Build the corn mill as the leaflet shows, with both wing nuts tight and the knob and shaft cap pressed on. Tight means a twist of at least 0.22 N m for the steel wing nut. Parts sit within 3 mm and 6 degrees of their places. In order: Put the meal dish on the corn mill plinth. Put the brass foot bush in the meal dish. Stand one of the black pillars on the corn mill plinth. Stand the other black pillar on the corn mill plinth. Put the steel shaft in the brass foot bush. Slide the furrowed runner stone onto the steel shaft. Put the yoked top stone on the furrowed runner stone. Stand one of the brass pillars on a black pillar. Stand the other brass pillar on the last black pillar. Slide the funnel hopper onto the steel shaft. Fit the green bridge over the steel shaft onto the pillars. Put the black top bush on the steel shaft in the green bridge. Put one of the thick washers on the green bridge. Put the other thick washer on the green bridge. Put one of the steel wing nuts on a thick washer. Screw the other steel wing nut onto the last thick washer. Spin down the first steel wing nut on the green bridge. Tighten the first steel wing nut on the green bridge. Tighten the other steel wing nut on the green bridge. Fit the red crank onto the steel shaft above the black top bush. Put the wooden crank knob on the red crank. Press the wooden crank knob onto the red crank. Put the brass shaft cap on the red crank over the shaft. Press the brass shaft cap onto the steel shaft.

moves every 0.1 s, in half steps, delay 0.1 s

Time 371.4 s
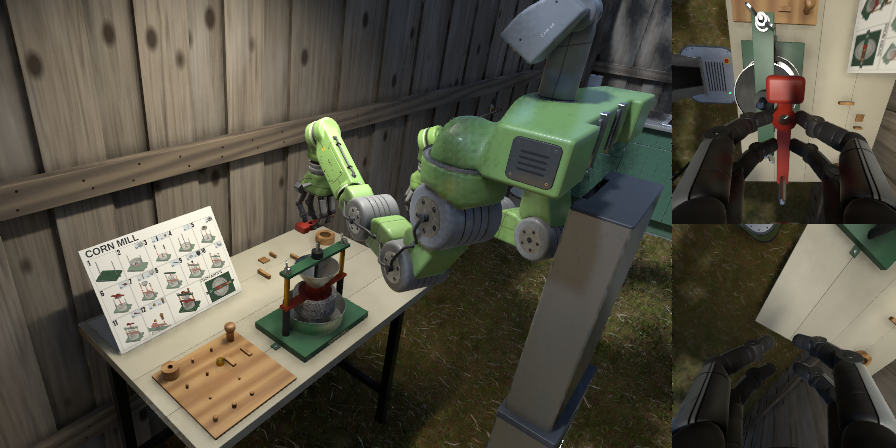C528 R581661591502599514401500513019t518482646i518518646m482518646r482482646e611626517 L496652545496600498425498566021t519518645i518482646m482487646r482513646e529613478

hold
Li501538478m501535479r501465479
L502496496t499474486i501538478m501535479r501465479
Li501538478m501535479r501465479
Li501538478m501535479r501465479
Li501538478m501535479r501465480
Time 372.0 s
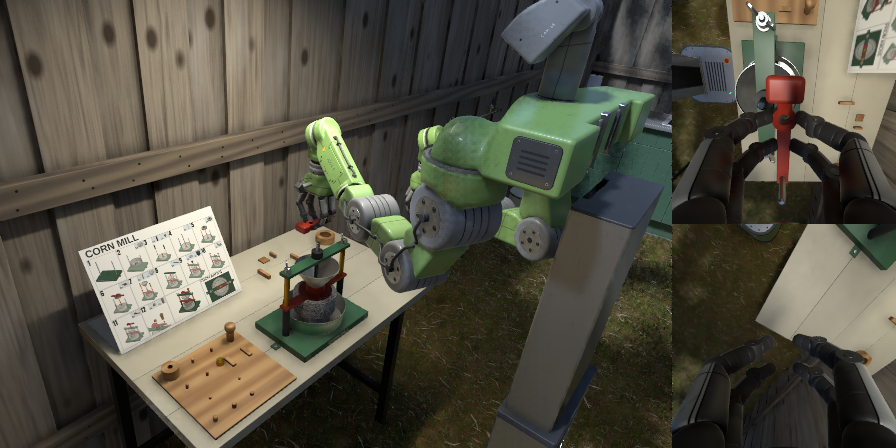C528 R581661591502599514401500513019t518482646i518518646m482518646r482482646e611626517 L497651545496600499425498566021t519518645i518482646m482487646r482513646e529613478

Li501538478m501535479r501465480
L502496492i501538478m501535479r501465480
L512496482i501538478m501535479r501465480
L523496471i501538478m501535479r501465479
L529502469500498500500i501538478m501535479r501465479
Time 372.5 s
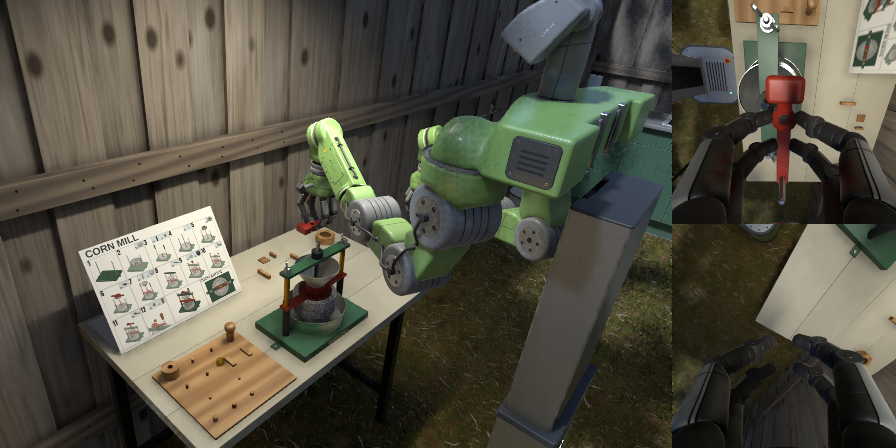C528 R581661591502599514401500513019t518482646i518518646m482518646r482482646e611626517 L498651542496600499425498566021t519518645i518482646m482487646r482512646e530614477

L525512471i501538478m501535479r501465479
L516520480i501538478m501535479r501465480
L504524490i501538478m501535479r501465480
L500522496i501538478m501535479r501465480
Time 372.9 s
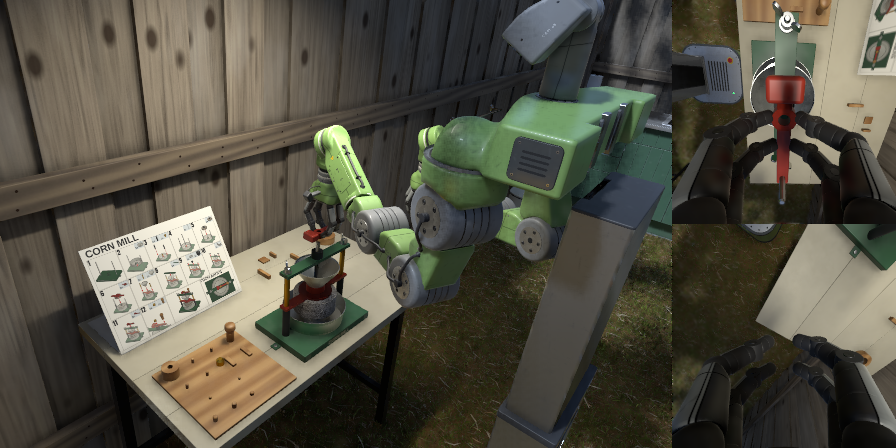C528 R581661591502599514401500513019t518482646i518518646m482518646r482482646e611626517 L503655538496600499424498565021t519518645i518482646m482487646r482512646e534617472

L502518500i501538478m501535479r501465479
L504514500i501538478m501535479r501465479
L504510498i501538478m501535479r501465479
L502508496500500500500i501538478m501535479r501465479
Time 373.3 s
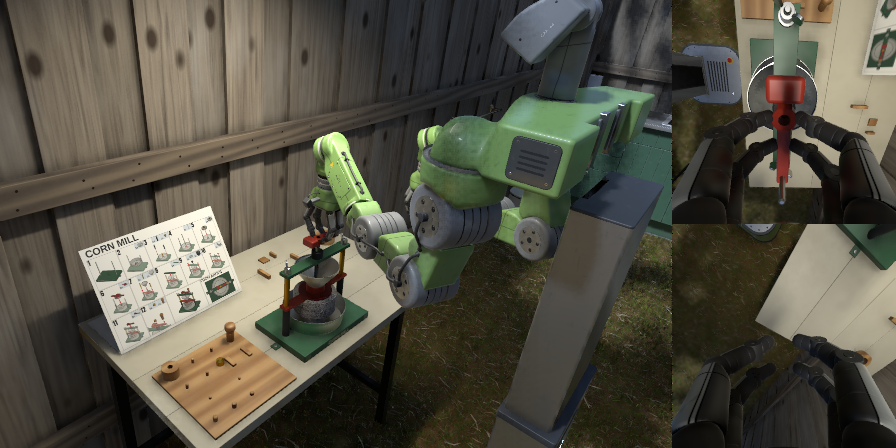C528 R581661591502599514401500513019t518482646i518518646m482518646r482482646e611626517 L503659539496600498424498565021t519518645i518482646m482487646r482512646e534621471

L500508496i501538478m501535479r501465479
Li501538478m501535479r501465479
L500498496i501538478m501535479r501465479
Li501538478m501535479r501465479
